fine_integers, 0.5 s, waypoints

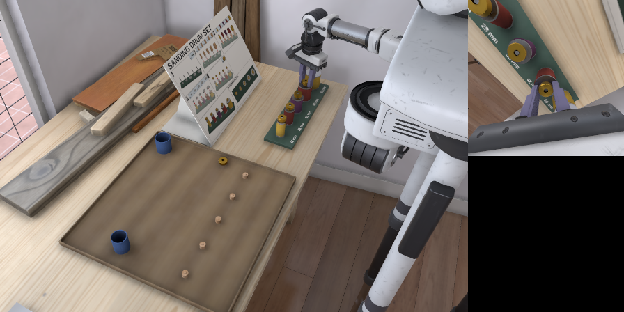R 545 -514 89, 0 0 -100, 94 -34 0, 27. Base. Camera 195 713 952, 32 -63 -70, -89 -46 1
54497,-51387,8949,25713,18015,-17,2666,0,0,0

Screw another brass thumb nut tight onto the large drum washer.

54578,-51410,9058,31408,37,-35,1666,4,1,1
